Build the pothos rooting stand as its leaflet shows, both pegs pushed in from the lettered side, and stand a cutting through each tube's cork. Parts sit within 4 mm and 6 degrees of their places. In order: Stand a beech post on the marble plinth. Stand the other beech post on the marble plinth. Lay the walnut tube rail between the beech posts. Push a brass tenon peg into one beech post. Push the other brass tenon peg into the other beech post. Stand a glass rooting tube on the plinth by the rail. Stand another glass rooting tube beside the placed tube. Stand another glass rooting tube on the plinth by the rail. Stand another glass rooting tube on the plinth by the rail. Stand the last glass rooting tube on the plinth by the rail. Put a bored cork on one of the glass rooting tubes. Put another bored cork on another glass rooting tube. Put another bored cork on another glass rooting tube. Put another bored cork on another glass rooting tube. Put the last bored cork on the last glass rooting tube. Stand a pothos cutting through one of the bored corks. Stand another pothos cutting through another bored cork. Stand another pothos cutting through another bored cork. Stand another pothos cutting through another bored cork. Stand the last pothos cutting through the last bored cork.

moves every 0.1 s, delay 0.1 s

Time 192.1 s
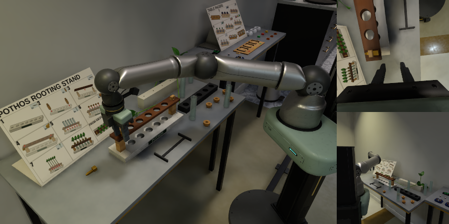C534 R459652428508599509573500432038e533601468

R500504495501518499500
R499504495500519499500
R499504495500519499500
R499504495501518499500
R499505495501518499500
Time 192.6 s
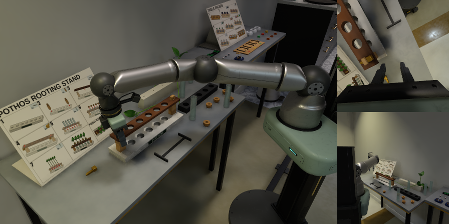C534 R459654425513599506544500410038e532602462

R499505496500518499500e498507491
R498505496500518499500
R498505496500518499500
R498505496500518499500
R498505496500518498500
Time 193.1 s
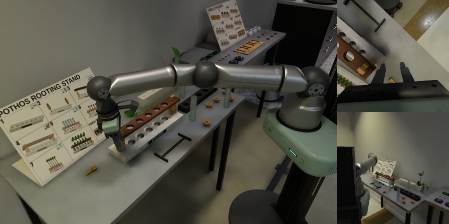C534 R458657423516599502509500400038e532604457

R497505496500518498500
R497505497500519499500
R497505497500519499500
R497505497500518499500
R497506497500518499500
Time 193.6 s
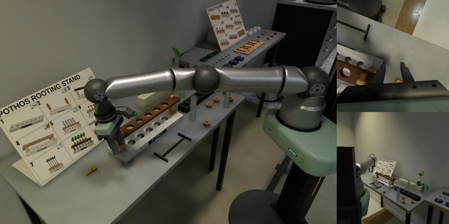C534 R456659421519598495473500404038e531606451

R496506498499518499500
R496505498499518499500
R496505498499518499500
R496505498499518499500
R496505498499518499500
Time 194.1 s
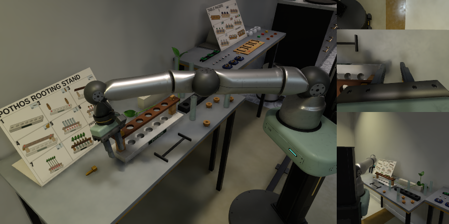C534 R454663420518598487441500419038e531608449

R495505499499519499500
R495505500499519499500
R495505499499518499500
R495505499499518500500
R495505499499518500500
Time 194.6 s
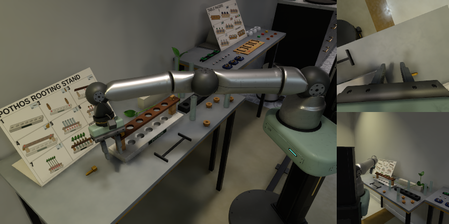C534 R452665419514597480416500445038e531609452

R495504500498518499500
R494504500498518499500
R494505501499518500500
R494505501499519500500
R494504501498519500500
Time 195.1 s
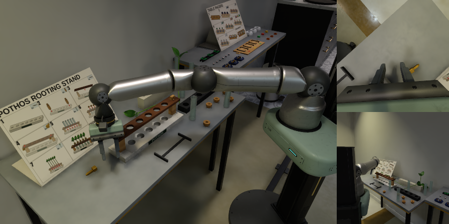C534 R449668419506596474402500478038e531611460

R496503500498514500500
hold
hold
hold
hold
R497502501500508500500
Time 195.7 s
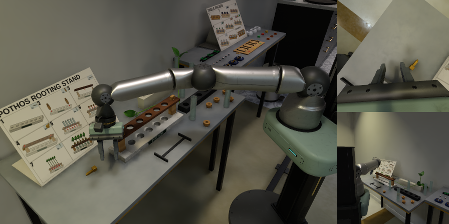C534 R447669419502596471400500494038e532611465

R494504502499516500500
R494504502499519501500
R494504502499519501500
R494503502498518500500
R493504502498518500500
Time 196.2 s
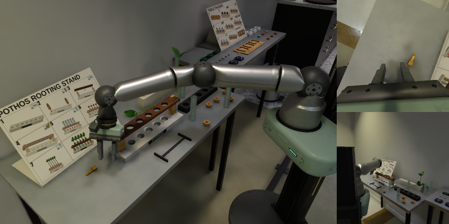C534 R445671420493595471402499521038e533611470

R493504503499518501500e502503511
R494504503499518501500
R494504504498518501500
R492504505499517501500
R488506507499514501500
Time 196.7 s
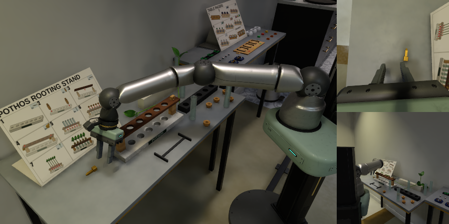C534 R441673422482594472416500554038e534611476

R485509510499510501500
R484510512
R485509510500501500500
R491506506
hold
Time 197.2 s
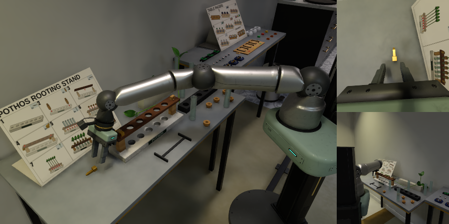C534 R433677427477594474425500566038e533614470

hold
hold
R498507498
R496514496
R496516495
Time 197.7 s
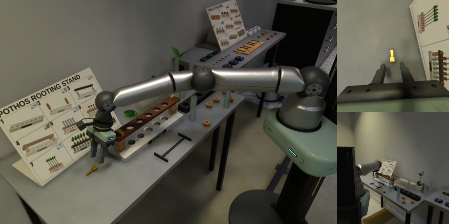C534 R432679427477594474425500566038e532615467

R497513496500501500500
R497511497
R498509497
hold
hold
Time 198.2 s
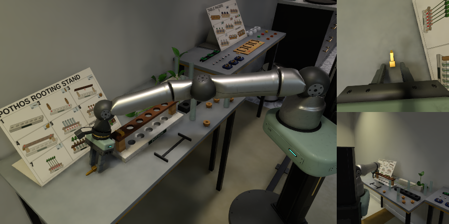C534 R430686425477594474426500567038e532620460

R500500500500500500462
hold
hold
hold
R500499500
R500490500
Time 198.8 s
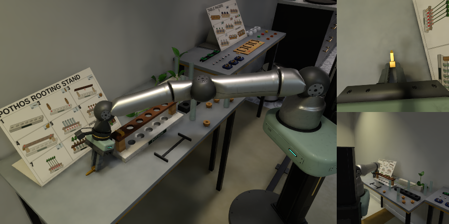C534 R430686425477594474426500567015e532620459

R500479500
R501466502
R504457503e500477519
R508452507e502477526
R511453509e504474528
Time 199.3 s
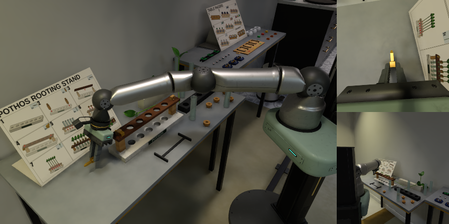C534 R431672426477594475426500567015e532612465

R515455512500504500500e507471533
R518460514500509499500
R514471512500508499500
R509485507500506500500
R507491505500505500500
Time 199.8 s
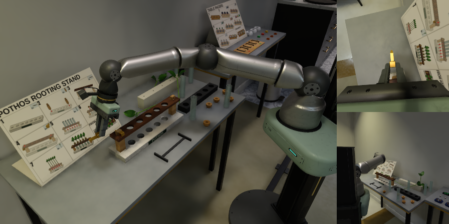C534 R439650432475594477433500574015e537597482

R509490503499504500500e507478509
R509491503499504500500e510453498
R507490508500505500500e512449492
R507488510500506500500e512460494
R514487512500509499500e518453491
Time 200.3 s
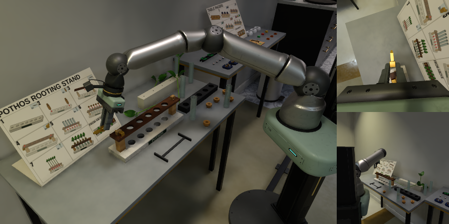C534 R443645435472594480440500580015e542580484

R521484517500512500500e526441484
R525482521500513500500e530441479
R530484525500515499500e533445476
R535487529500518499500e536450474
R538491531500518500500e536457473
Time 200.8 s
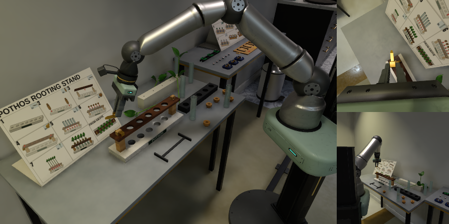C534 R455637445469594486460500591015e556550475

R538495532501518500500e533466474
R538499532501518499500e530473475
R539503532500518499500e526479476
R538507532500518499500e522483477
R538510532500518499500e518488479
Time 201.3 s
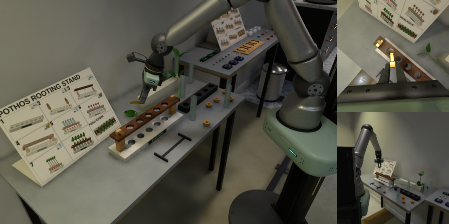C534 R477634462465594498494500600015e574532461

R537513531501518500500e514491481
R536515531501518500500e510494483
R536517531500518499500e506497486
R535519530500518499500e502500488
R534522530501518499500e496502488
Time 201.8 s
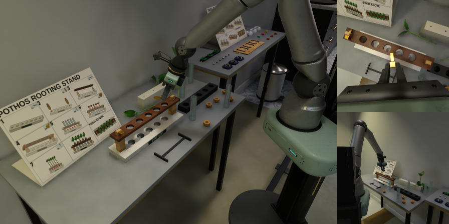C534 R498642480467594509529501596015e581527451

R532523530501518500500e491505489
R529525529500518500500e487508491
R525525527500517500500e483511496
R515522521501511500500e484511501
R507516515500506499500e486509505
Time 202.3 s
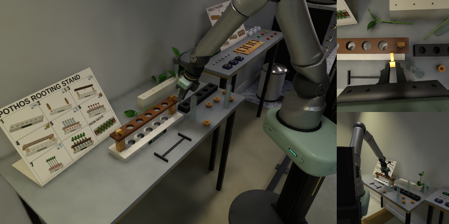C534 R515655496472594520560501580015e576530447

R503509507e492505503
R501502502500500500500
hold
R500500500
hold
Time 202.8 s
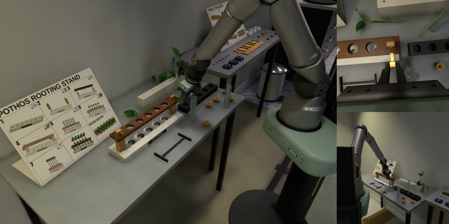C534 R517659500474594522564500577015e573533449

R499500500
R495500503
R492500506e492505497
R489500509e490507495
R488500510
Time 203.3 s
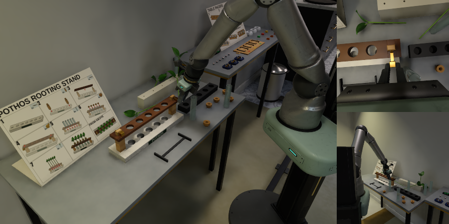C534 R514659502474594522564500577015e571534448

R488500510
R489500509
hold
hold
R500500500
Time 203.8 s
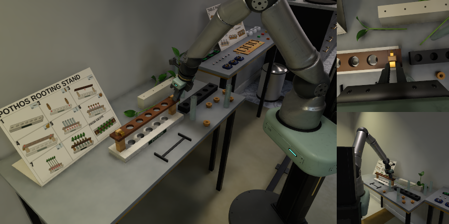C534 R510659506474594522564500577015e566537448

hold
R500500500500500500511
hold
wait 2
R500497500
R503487497
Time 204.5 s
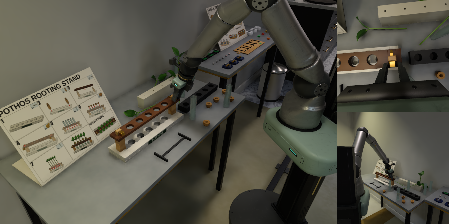C534 R510659506474594522564500577026e566537448

R509479496
R519478499499499499500
R529483506498497497526
R540489513496495495500
R547495518495494494500
